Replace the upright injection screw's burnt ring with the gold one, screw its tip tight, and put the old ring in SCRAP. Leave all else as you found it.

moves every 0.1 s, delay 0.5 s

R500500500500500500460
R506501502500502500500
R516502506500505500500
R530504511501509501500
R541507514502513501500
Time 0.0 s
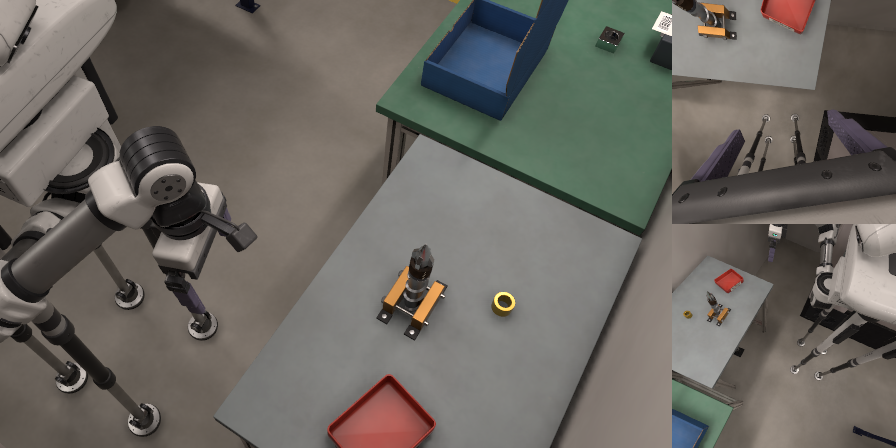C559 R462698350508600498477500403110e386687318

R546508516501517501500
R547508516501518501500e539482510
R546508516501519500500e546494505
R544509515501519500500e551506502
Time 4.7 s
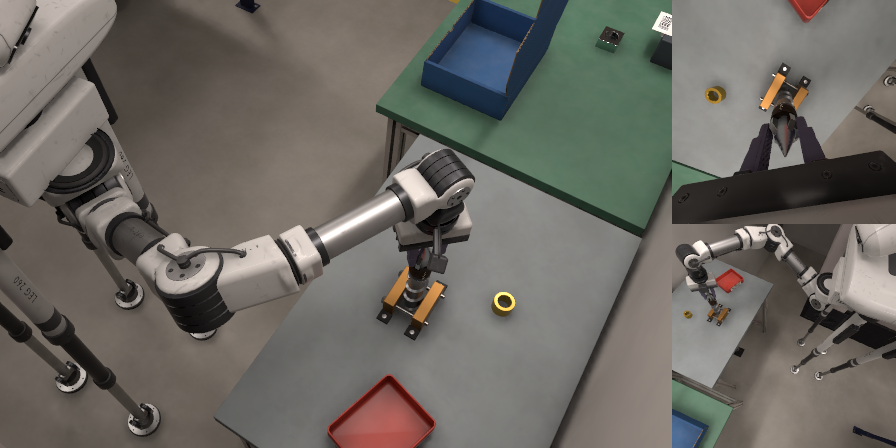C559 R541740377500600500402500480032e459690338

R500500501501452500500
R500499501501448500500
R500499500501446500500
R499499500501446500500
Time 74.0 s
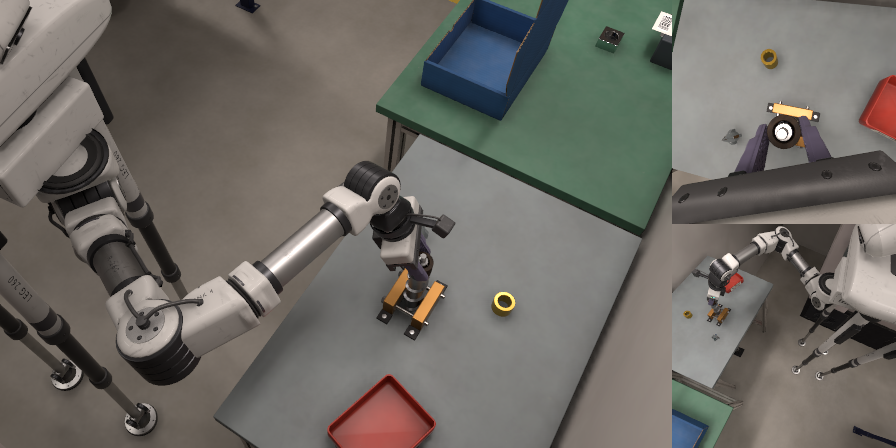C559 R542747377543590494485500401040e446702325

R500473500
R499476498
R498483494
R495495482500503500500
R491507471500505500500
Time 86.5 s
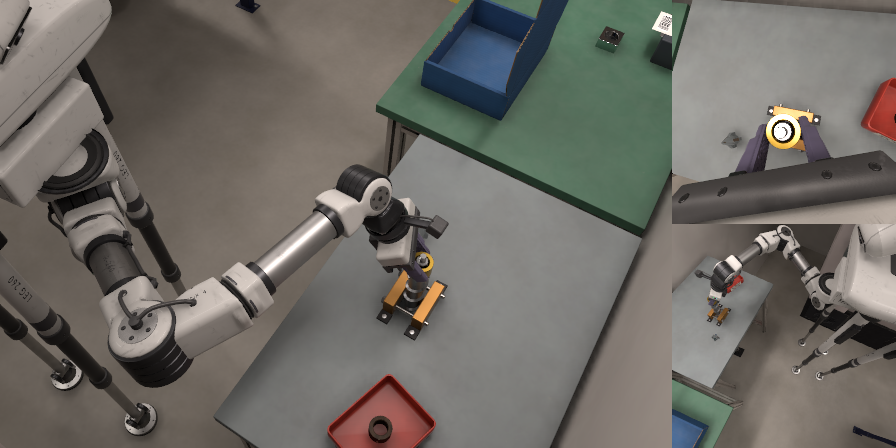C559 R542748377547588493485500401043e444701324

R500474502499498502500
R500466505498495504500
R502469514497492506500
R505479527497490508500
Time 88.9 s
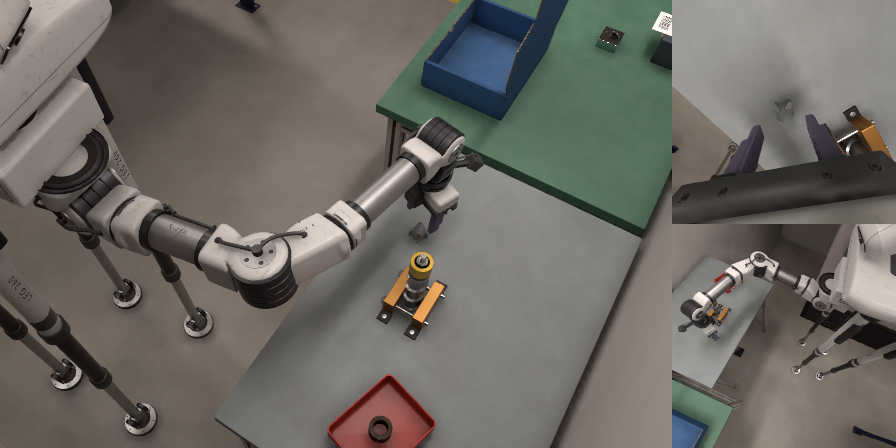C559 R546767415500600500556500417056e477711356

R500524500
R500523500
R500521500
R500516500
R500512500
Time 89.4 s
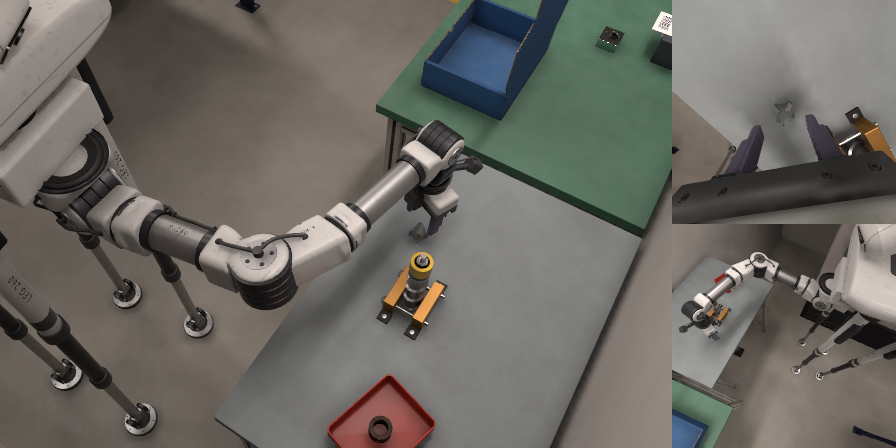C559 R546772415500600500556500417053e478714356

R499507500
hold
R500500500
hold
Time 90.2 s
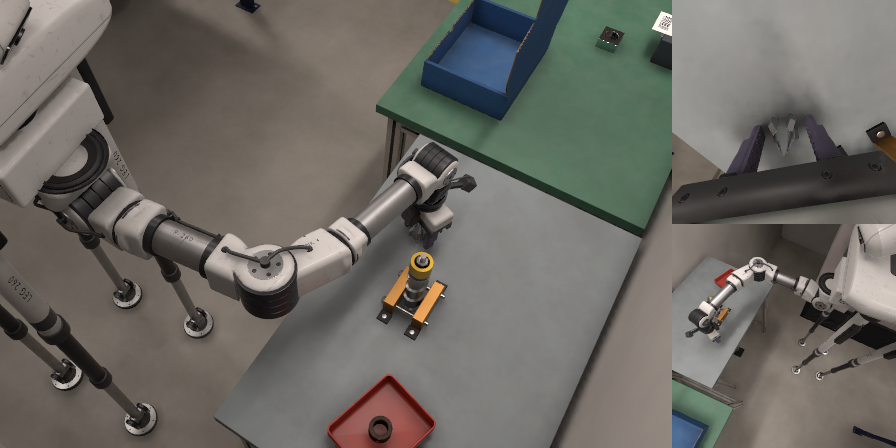C559 R546784415500600500555500417053e478719355

R500500500
R500500500500500500461
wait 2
R500499500
R500490500500499500500
R500479500500497500500
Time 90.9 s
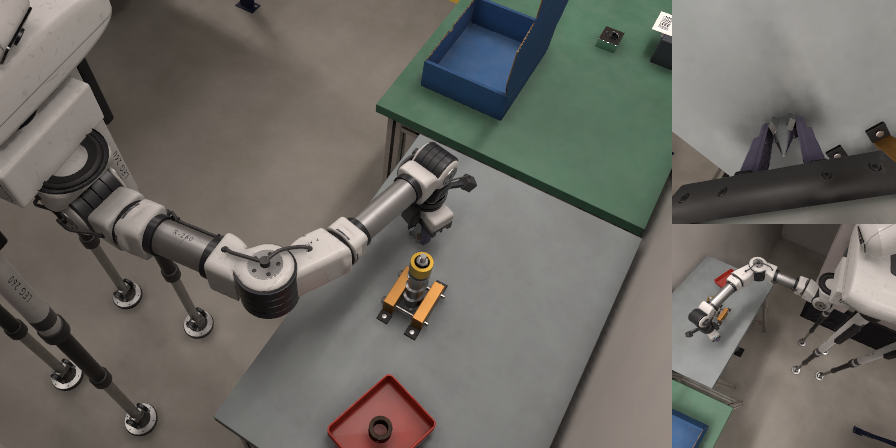C559 R546783415500600500555500417031e478719355

R500469498500491500500
R500463496500485500500
R499463494500482500500
R499466492500482500500
R498469490500482500500
R498471488500482500500
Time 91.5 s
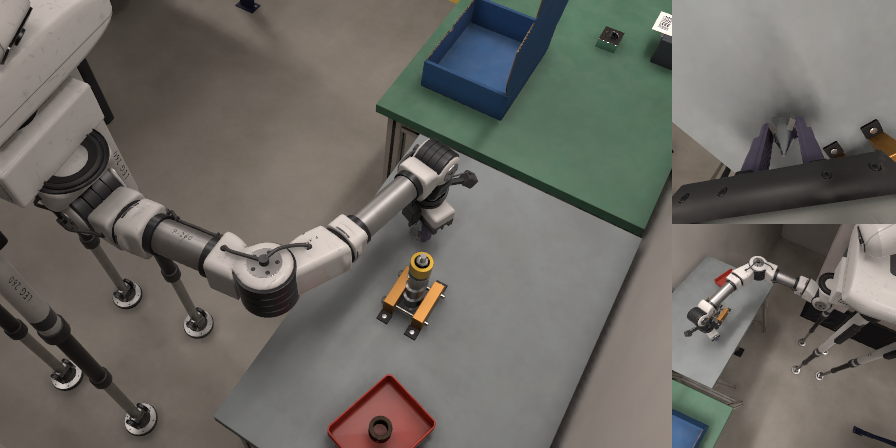C559 R546779415500600500557500418030e478716355

R498472486501482500500
R498474485500482501500
R498475484500483500500
R497477483500483500500
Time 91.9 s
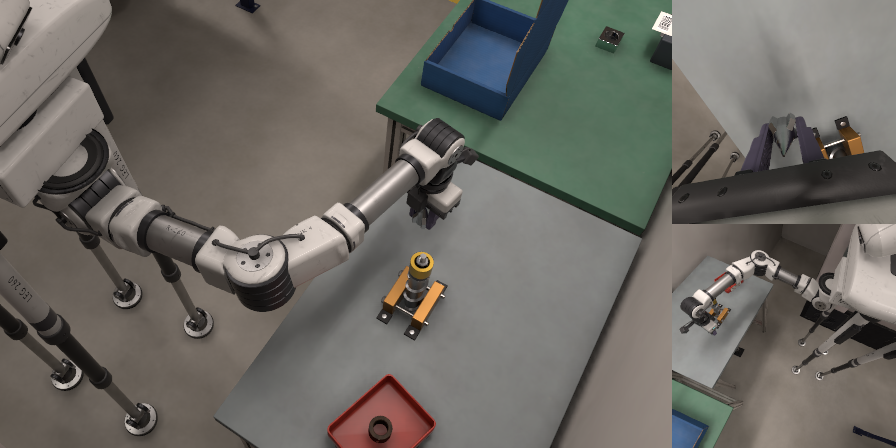C559 R546763412500600500577500436030e476708354

R497478481500482500500
R497479479500482500500
R497480477500482500500
R496481475500482500500
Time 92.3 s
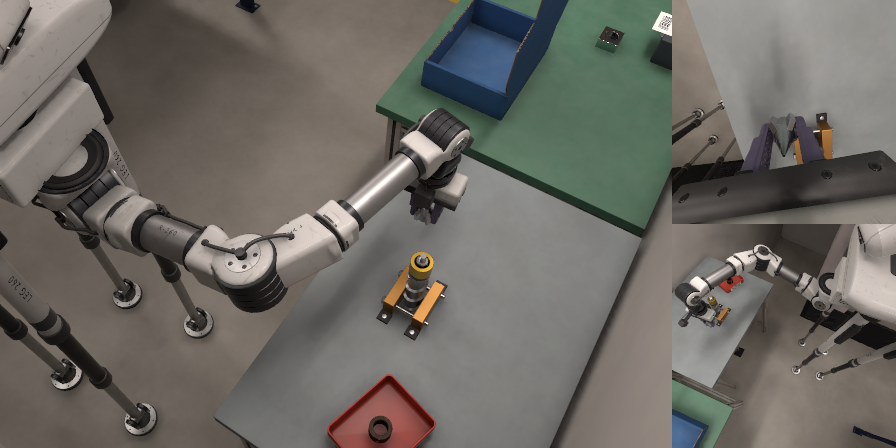C559 R545751406500600500591500459030e473704351

R496483474500482500500
R496484472500483500500
R495488470500483500500
R495492470500485500500
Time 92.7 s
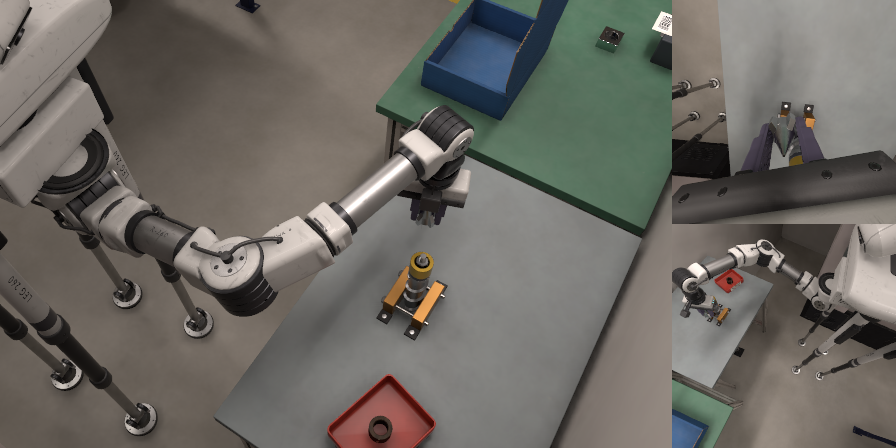C559 R544743399500600500598500481030e470701348

R497500478500489501500
R498505487500493501500
R499505494500496500500
hold
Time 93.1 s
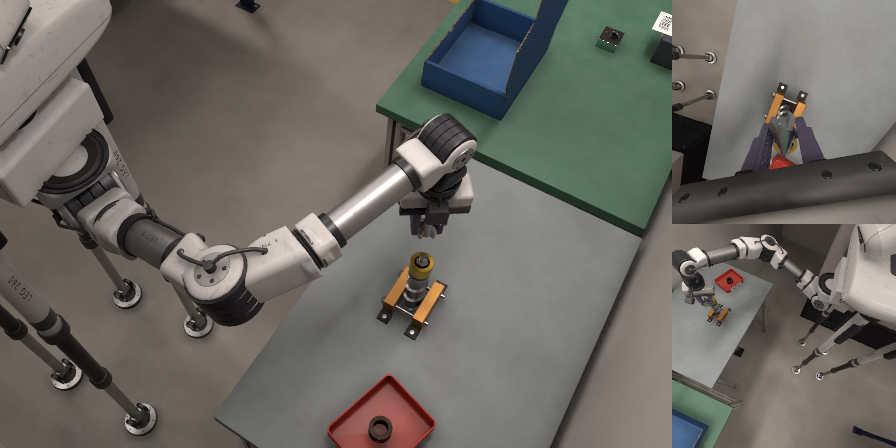C559 R542736388500600500600500508030e466699343

hold
hold
R500500500
R500502500
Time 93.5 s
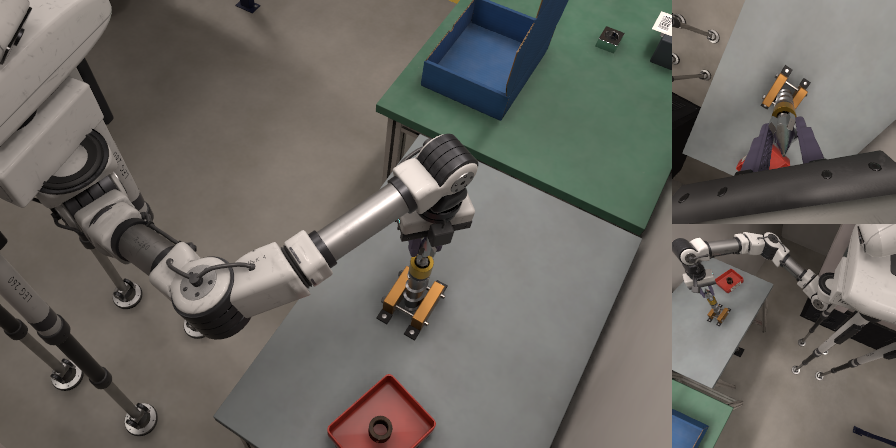C559 R541735378499600500597500525030e462700339

R500504500
R500505500
R500505500
R500505500
R500506500
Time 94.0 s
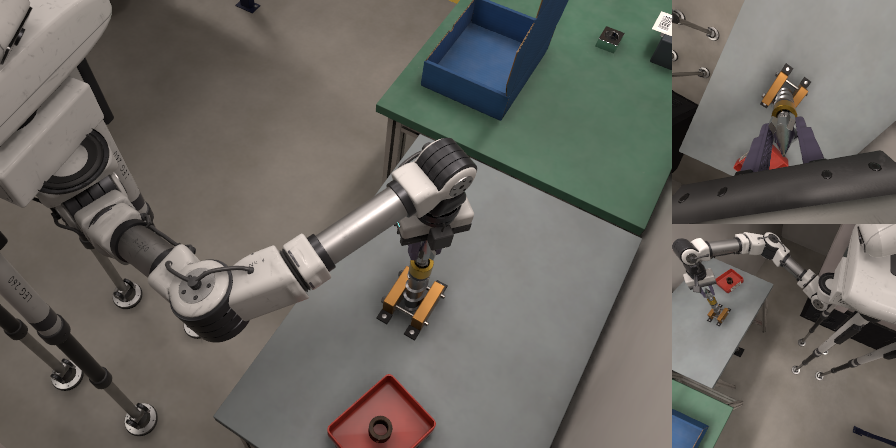C559 R541735378500600500596500526030e462700339

R500506500
R500505500
R500499500
hold
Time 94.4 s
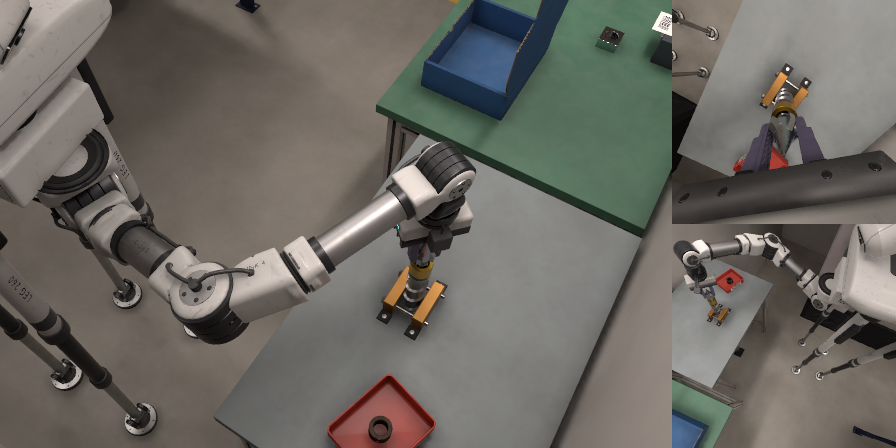C559 R541738378500600500596500526030e462701338

hold
hold
hold
hold
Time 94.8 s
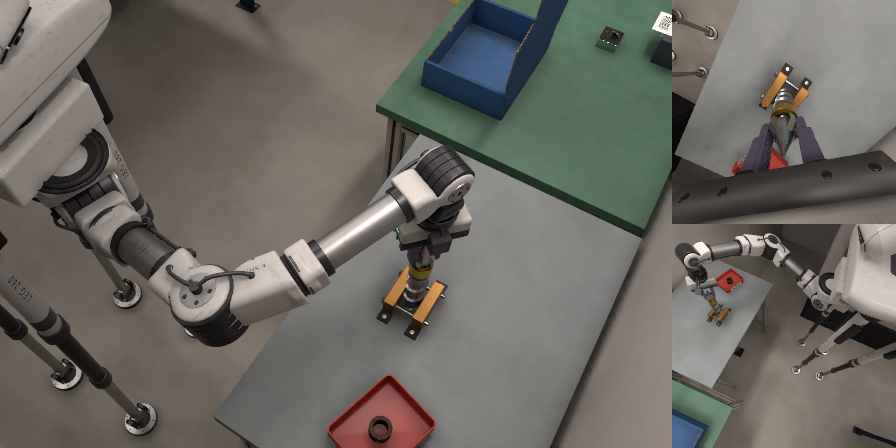C559 R541739378500600500596500526030e462702338

R500500500500513500500
R500500500500528500500
R500500500500541500500
R500500500499549500500
R500500500499553501500
R500500500499553501500
R500500500499553501500
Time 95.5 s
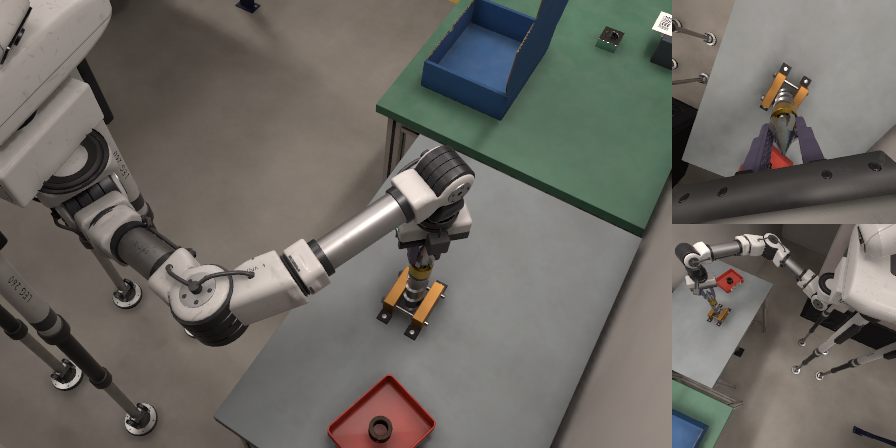C559 R541739378500600500599500514030e462702338

R500500500499554501500
R500500500499554501500
R500500500499554501500
R500501500499553501500
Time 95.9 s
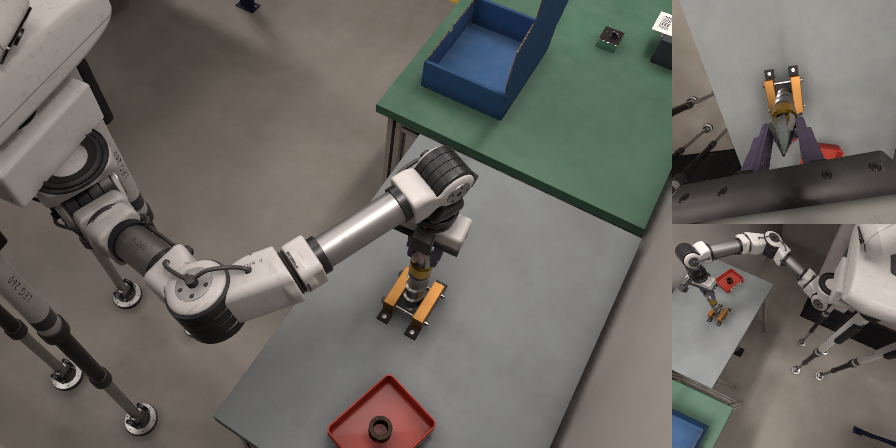C559 R541739378500600500578500437030e460698338

R500501500499553501500
R500501500499554501500
R500501500499554501500
R500501500499554501500e501499502
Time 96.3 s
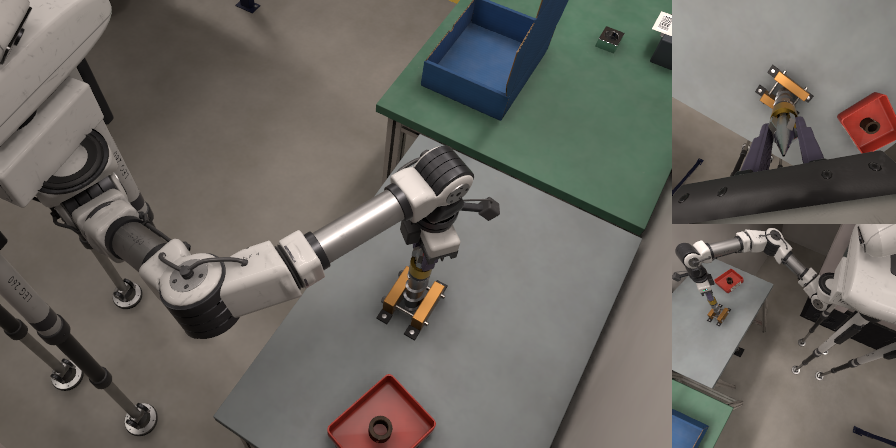C559 R541739377501600500520500402030e460695338

R500501500499553501500e502504500
R500501500500553502500
R500501500500554502500e502500502
R500501500499554501500e502503501
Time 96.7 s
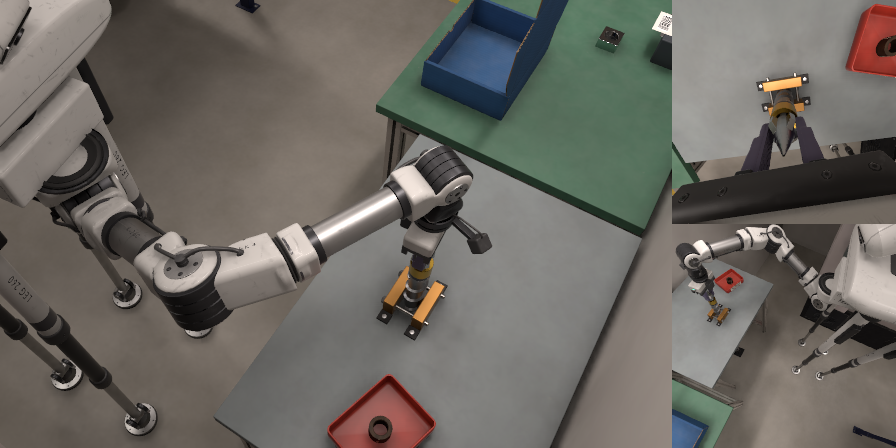C559 R541739377501600500436501423030e458690340

R500501500499552501500
R500501500500545501500
R500501500500535501500
R500501500500520501500
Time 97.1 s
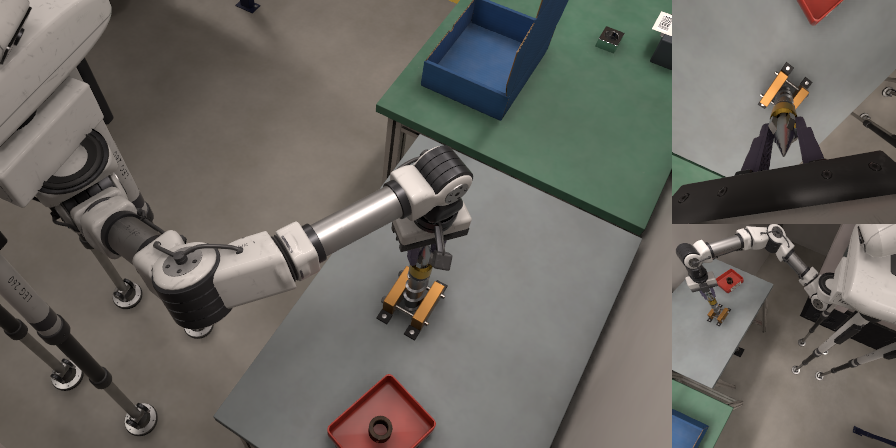C559 R541739377501600500400501491030e458690340

hold
hold
R500501500500500501500
R500501500500500501518
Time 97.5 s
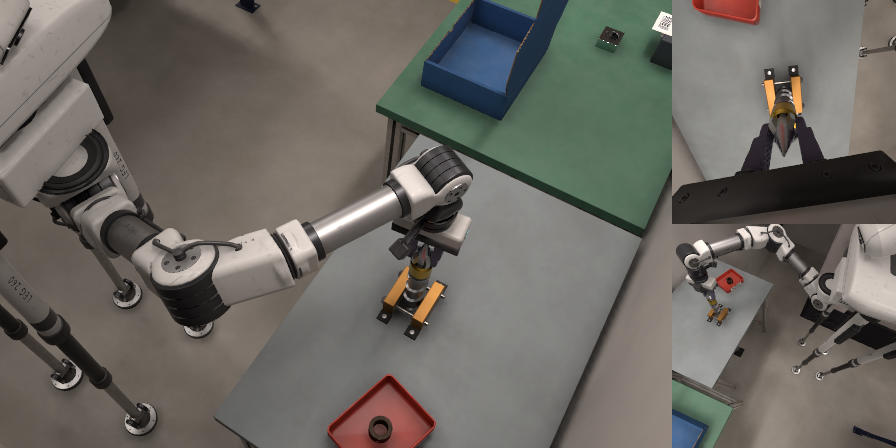C559 R541739377501600500416501554030e458689340

hold
hold
hold
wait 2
R500500500500498500500
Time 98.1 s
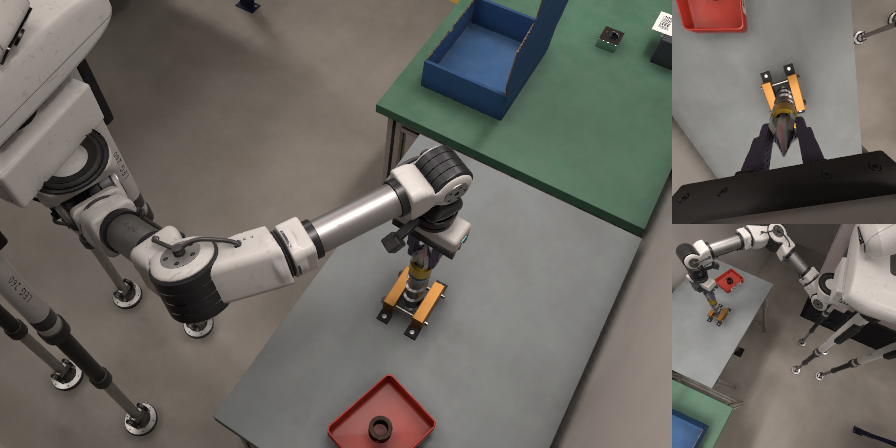C559 R541739377501600500419501559030e457688341

R500500500500487500500
R500500500500473500500
R500500500500459500500
R500500500501449500500
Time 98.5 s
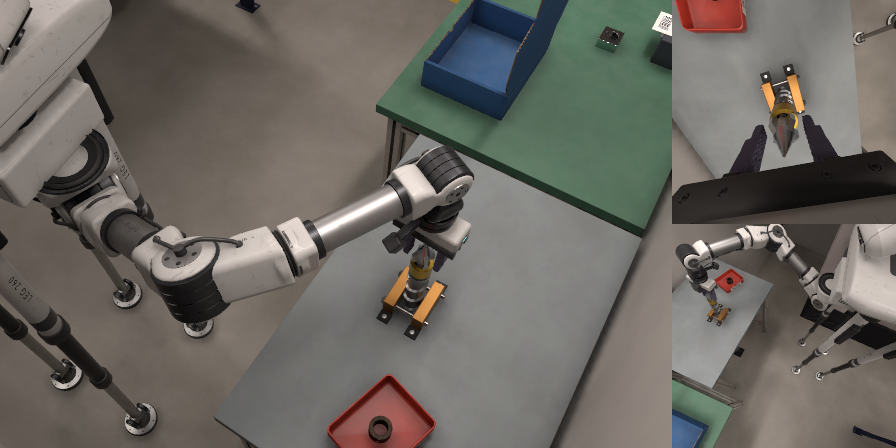C559 R541740377500600500419500559048e458688341

R500500500501444500500
R500500500500444500500
R500500500500444500500
R500500500500443500500
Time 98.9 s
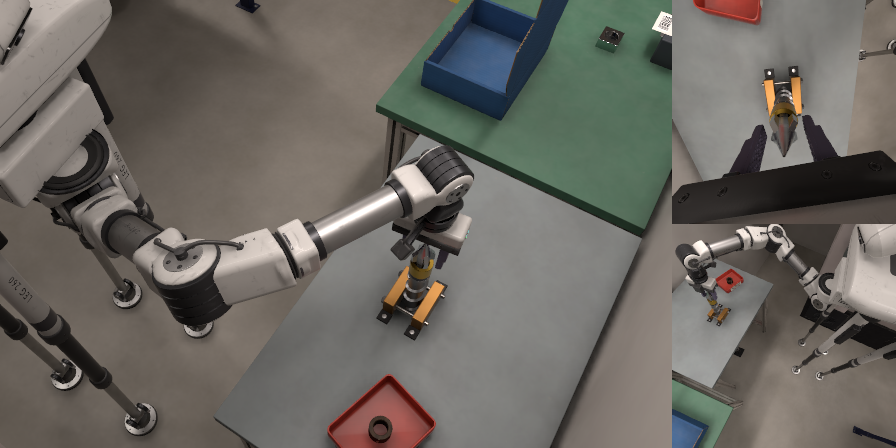C559 R541740377500600500403500526048e458690340

R500500500500443500500
R500500500501443500500
R500500500501444500500
R500500500501444499500
